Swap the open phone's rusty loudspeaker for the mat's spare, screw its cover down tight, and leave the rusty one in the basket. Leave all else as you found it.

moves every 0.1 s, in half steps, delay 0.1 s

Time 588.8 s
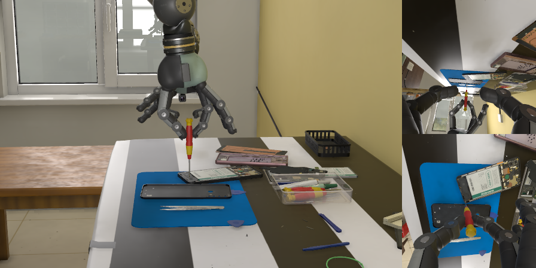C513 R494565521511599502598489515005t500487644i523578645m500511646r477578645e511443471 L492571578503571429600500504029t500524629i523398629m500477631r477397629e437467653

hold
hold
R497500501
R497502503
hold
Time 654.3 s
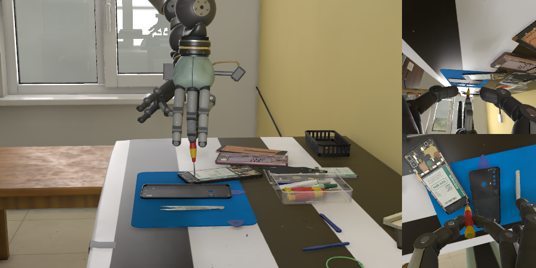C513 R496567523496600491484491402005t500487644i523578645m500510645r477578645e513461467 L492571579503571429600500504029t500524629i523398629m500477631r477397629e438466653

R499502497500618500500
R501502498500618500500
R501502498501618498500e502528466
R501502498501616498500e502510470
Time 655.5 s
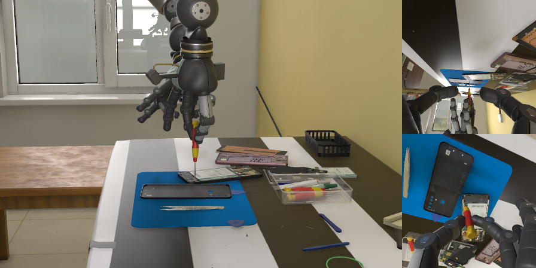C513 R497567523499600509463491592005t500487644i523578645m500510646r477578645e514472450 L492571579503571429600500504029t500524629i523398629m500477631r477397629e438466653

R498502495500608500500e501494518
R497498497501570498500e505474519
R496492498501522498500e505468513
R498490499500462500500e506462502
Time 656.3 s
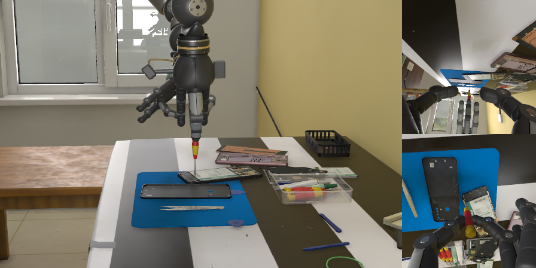C513 R497566523501600509482492598005t500487644i523578645m500510646r477578645e515464453 L492571578503571429600500504029t500524629i523398629m500477631r477397629e438466653

R498498499500388500500
R498498499499384502500
R497498501499386502500e498466534
R497498501500386500500
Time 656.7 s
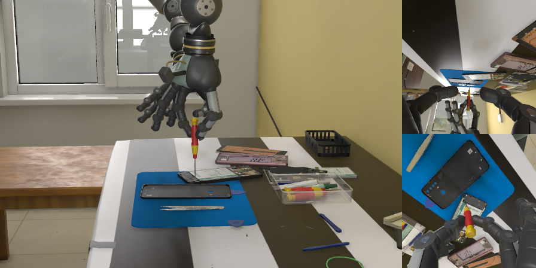C513 R497566524493600505409491541005t500487644i523578645m500510646r477578645e515458457 L492571578503571429600500504029t500524629i523398629m500477631r477397629e438466653

R496498498500386500500
R494500498499386502500e491464546
R496498498499386502500
R494496498500386500500
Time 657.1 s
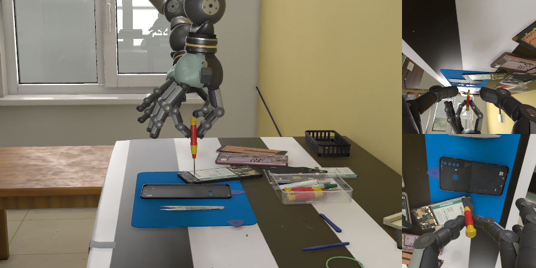C513 R496566524491600498410491458005t500487644i523578645m500510646r477578645e513450466 L492571579503571429600500504029t500524629i523398629m500477631r477397629e437467653

R496496498500386500500
R498500495499386502500
R498498495499384502500e493494527
R498498495500386500500e500508511
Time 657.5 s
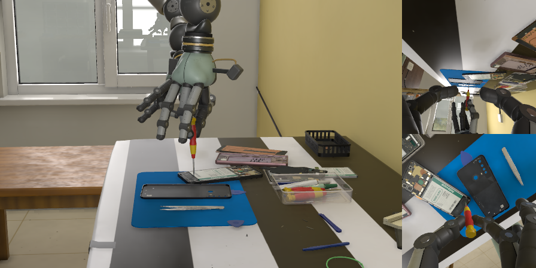C513 R496565523495600492473491404005t500487644i523578645m500510646r477578645e511444474 L492571579503571429600500504029t500524629i523398629m500477631r477397629e438466653

R498500495500386500500e499508506
R498500495500384500500e496500509
R497498497500384500500e502510494
R499498497500386500500e506518485
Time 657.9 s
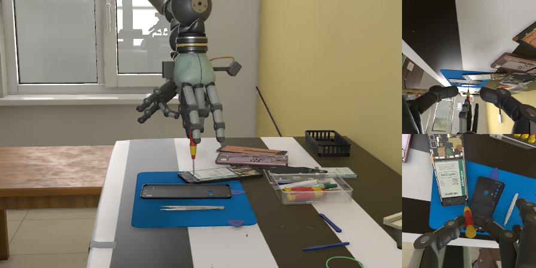C513 R496566523502600491546491412005t500487644i523578645m500510646r477578645e510445475 L492571578503571429600500504029t500524629i523398629m500477631r477397629e438466653

R500498496497386501500e505510487
R502498494497386501500
R502498496500388500500
R499498497500422500500
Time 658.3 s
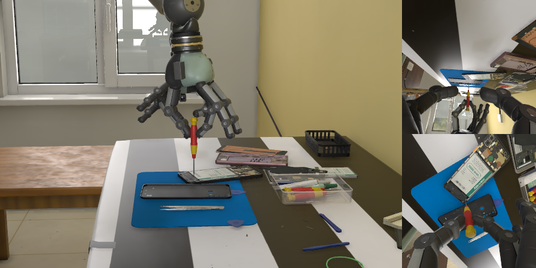C513 R496565522508600495597491477005t500487644i523578645m500510646r477578645e511446473 L492571578503571429600500504029t500524629i523398629m500477631r477397629e438466653

R499498497500468500500
hold
hold
R498504499
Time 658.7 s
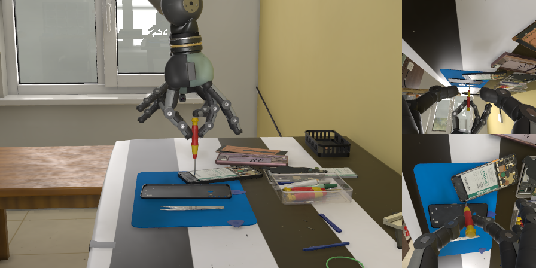C513 R497565522509600499599491512005t500487644i523578645m500510646r477578645e511443473 L492571579503571429600500504029t500524629i523398629m500477631r477397629e438466653

R498510499
R499510497
R499508497
hold
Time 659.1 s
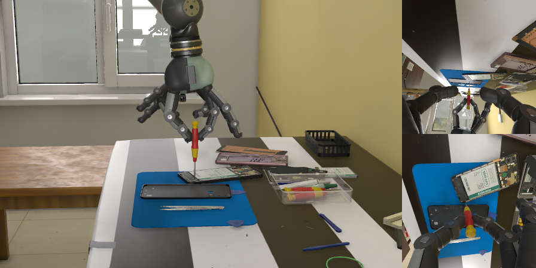C513 R497567522509600498599491511005t500487644i523578645m500510646r477578645e511444473 L492571579503571429600500504029t500524629i523398629m500477631r477397629e438466653

hold
hold
R498502499500548500500
R496502498500596500500
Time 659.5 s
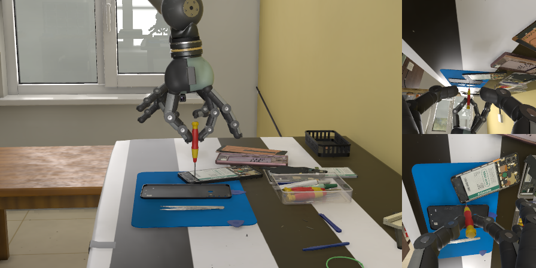C513 R497567522509600498599491507005t500487644i523578645m500510646r477578645e511444473 L492571579503571429600500504029t500524629i523398629m500477631r477397629e438466653

R494504499501616498500
R496504500501616498500
R496502498501616498500
R496502498501616498500
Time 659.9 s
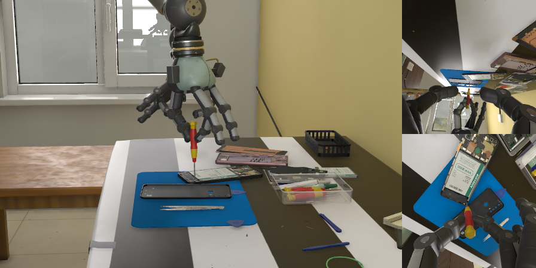C513 R496567523505600492572491431005t500487644i523578645m500510645r477578645e512452472 L492571579503571429600500504029t500524629i523398629m500477631r477397629e438466653

R496502500502616501500
R497502501502616501500
R499502502501616498500
R499504502501618498500e503514484
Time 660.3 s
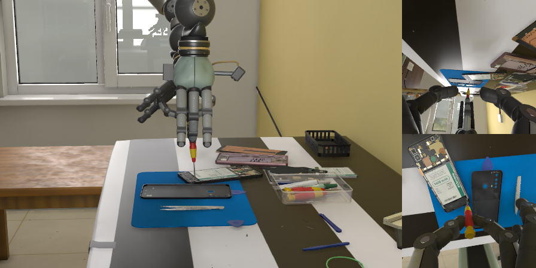C513 R496567523497600491494491401005t500487644i523578645m500510645r477578645e513460467 L492571578503571429600500504029t500524629i523398629m500477631r477397629e438466653

R500504500500616500500
R501502498500618500500t500520490m500472485e503524473
R501502498501616498500
R501502498501616498500e502526466
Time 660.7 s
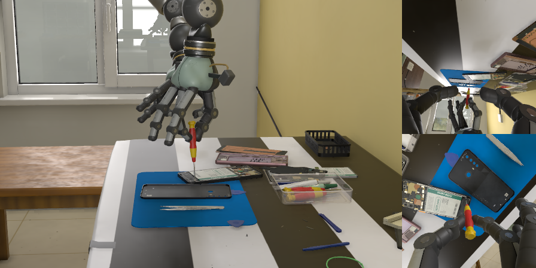C513 R496567524492600496420491440005t500487644i523578645m500510646r477578645e514464462 L492571579503571429600500504029t500524629i523398629m500477631r477397629e438466653

R501502498503616499500e502512470
R502502496502616501500
R502502496500616500500
R500504496500616500500e497530472
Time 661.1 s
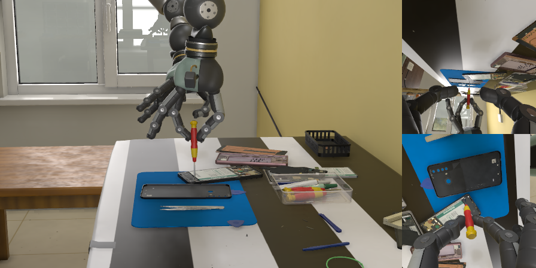C513 R497567524492600504403491522005t500487644i523578645m500511646r477578645e514468455 L492571579503571429600500504029t500524629i523398629m500477631r477397629e438466653

R500502496501616498500e500508480
R500502496501618498500e499504491
R501502494501616498500
R499502493503616499500
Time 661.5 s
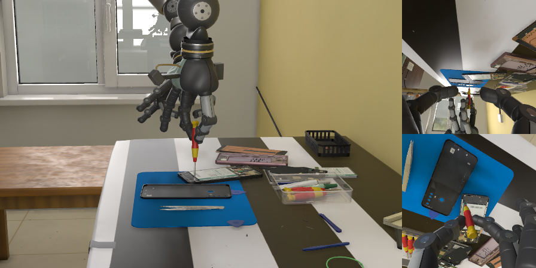C513 R497567524498600509453492588005t500488644i523578645m500511646r477578645e514471451 L492571579503571429600500504029t500524629i523398629m500477631r477397629e438466653

R498502495503614499500e497516503
R498502495500606500500e502492516
R497498497500570500500e503482519
R497492497500522500500e504474510
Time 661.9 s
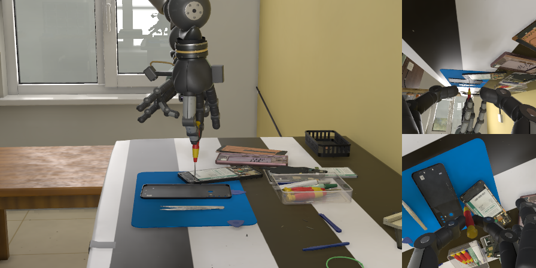C513 R497567523505600507532491594005t500488644i523578645m500511646r477578645e514472452 L492571579503571429600500504029t500524629i523398629m500477631r477397629e438466653

R499490497500464500500e506458507
R500490500500412500500e506456502
R499494502500392500500e504464502
R499498502499392502500e502486496
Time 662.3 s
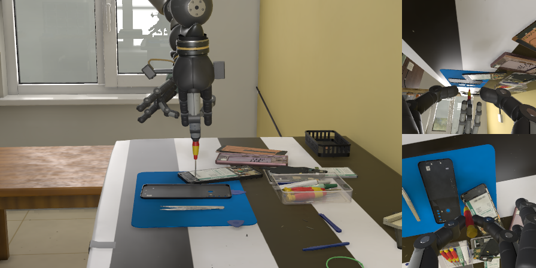C513 R497566523501600509482491598005t500488644i523578645m500511646r477578645e515464452 L492571578503571429600500504029t500524629i523398629m500477631r477397629e438466653

R497498501499388502500
R496498498499386502500
R497498501500384500500
R496498500500386500500e501468533
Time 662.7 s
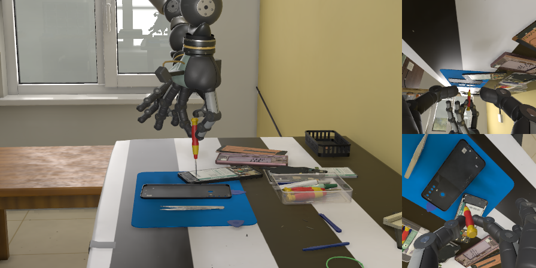C513 R497566524494600507421491560005t500488644i523578645m500511646r477578645e515461454 L492571578503571429600500504029t500524629i523398629m500477631r477397629e438466653

R496498498500386500500
R496498498499384502500e495464543
R496498500499384502500
R496498498500386500500
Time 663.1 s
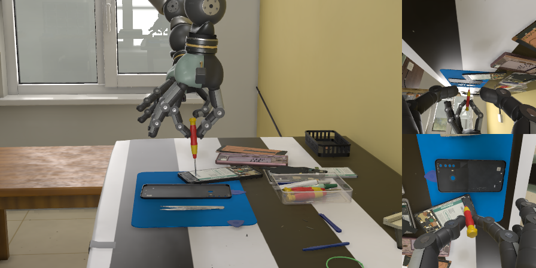C513 R496566524490600500403491479005t500488644i523578645m500511646r477578645e514454461 L492571579503571429600500504029t500524629i523398629m500477631r477397629e438466653

R495498496500384500500t500519491m500471483e487458551
R495498496499386502500
R497498497499384502500e486474542
R498498495500386500500e492500523
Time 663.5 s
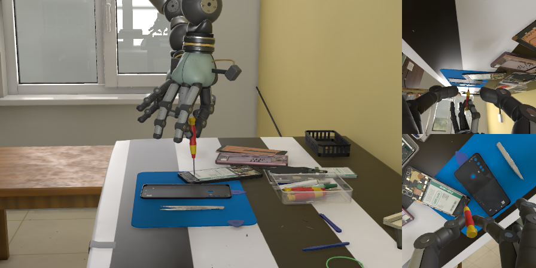C513 R495566524493600493453490412006t500488644i523578645m500511646r477578645e511445472 L492571578503571429600500504029t500524629i523398629m500477631r477397629e438465653

R498498495500384500500e496504514
R498498495499386502500e499510506
R498498495499386502500e501508503
R498500495500386500500e501512498
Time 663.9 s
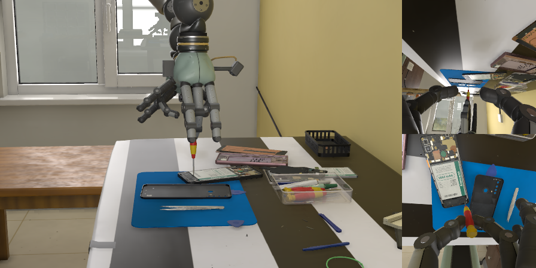C513 R496565523500600490537491407006t500488644i523578645m500511646r477578645e510445475 L492571579503571429600500504029t500524629i523398629m500477631r477397629e438466653

R499498497500386500500e505518487
R500498496498384499500e505510489
R502498496498384499500
R501500498499388502500
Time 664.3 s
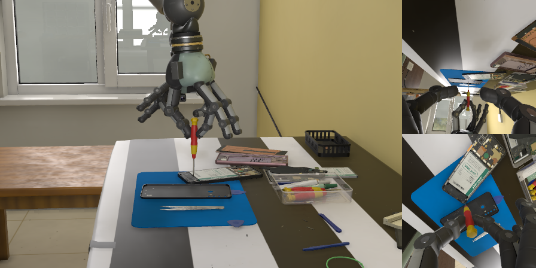C513 R496565522509599495597490478006t500488644i523578645m500511646r477578645e511446473 L492571578503571429600500504029t500524629i523398629m500477631r477397629e438466653

R501498498499424502500
R499498497500470500500
hold
hold
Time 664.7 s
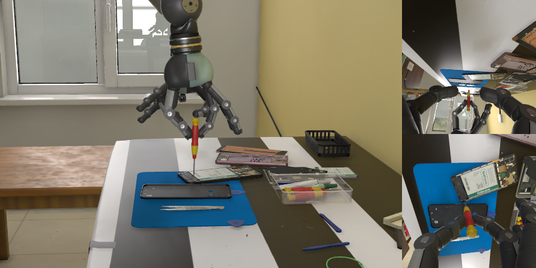C513 R496566522510599498599490512006t500488644i523578645m500511646r477578645e511443473 L492571579503571429600500504029t500524629i523398629m500477631r477397629e438466653

R501502498
R502508496
R501510498
R501508498
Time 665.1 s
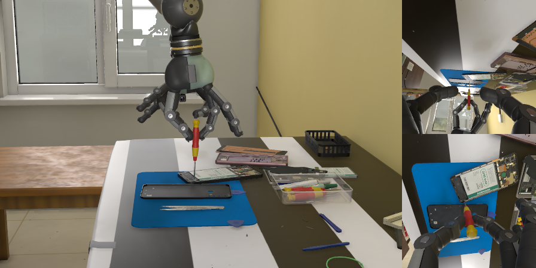C513 R497567522510600498599491512006t500488644i523578645m500511646r477578645e511444473 L492571579503571429600500504029t500524629i523398629m500477631r477397629e438466653

R499504497
hold
hold
hold
R496502498500548500500
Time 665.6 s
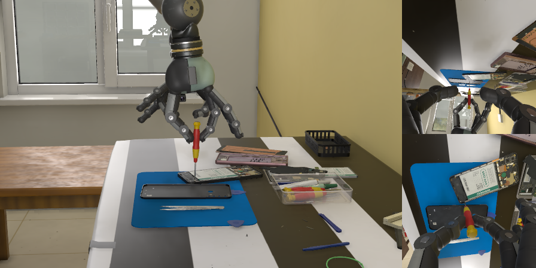C513 R497567522510599498599490512005t500488644i523578645m500511646r477578645e511445473 L492571579503571429600500504029t500524629i523398629m500477631r477397629e438466653

R494504498500596500500
R493504497503614499500
R493502497501614498500
R494504498500618500500
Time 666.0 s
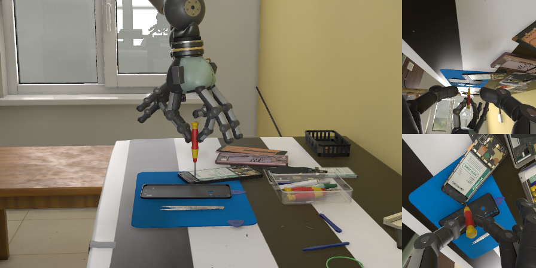C513 R496567522507600493585491449005t500488644i523578645m500511646r477578645e512450472 L492571579503571429600500504029t500524629i523398629m500477631r477397629e438466653

R496504500500618500500
R496502500501618498500
R494502499501616498500e504534480
R496502500501616498500
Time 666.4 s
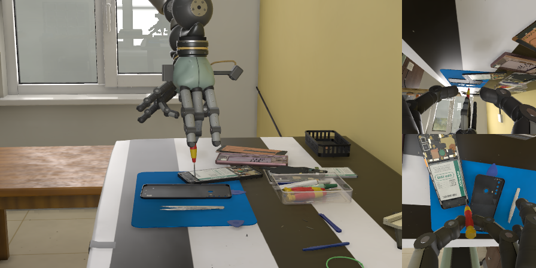C513 R496567522499599490516490402005t500488644i523578645m500511646r477578645e513458469 L492571579503571429600500504029t500524629i523398629m500477631r477397629e438466653

R497502503502618501500e504518480
R497502501502618501500e504512476
R500502500501616498500
R500502500501618498500
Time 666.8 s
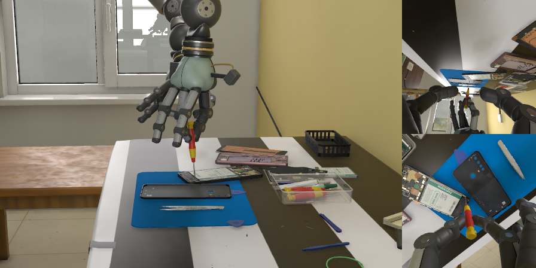C513 R495567523492600495435491424005t500488644i523578645m500511646r477578645e514462464 L492571579503571429600500504029t500524629i523398629m500477631r477397629e438466653

R500504500502616501500
R500504500502618501500e501512472
R501502498500616500500
R501502498501616498500
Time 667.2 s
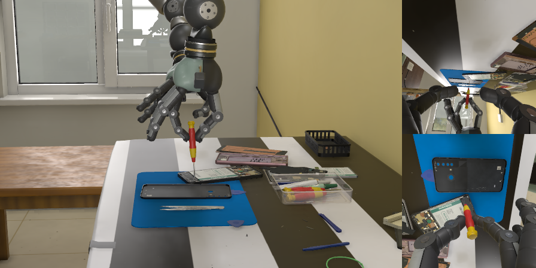C513 R496567524491600503400491500005t500488644i523578645m500511646r477578645e514467456 L492571578503571429600500504029t500524629i523398629m500477631r477397629e438466653

R501502498501616498500e497532472
R502502496500618500500
R502502496502616501500e499506487
R500502496503616499500
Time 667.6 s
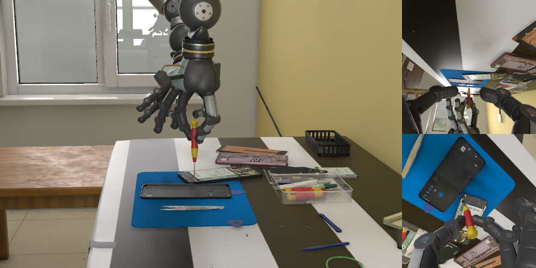C513 R497567524496600509435491576005t500488644i523578645m500511646r477578645e513473451 L492571578503571429600500504029t500524629i523398629m500477631r477397629e438466653

R500502496501618498500e498512499
R498502495502614501500
R498502495502606501500e500496515
R498498495501570498500e504480517
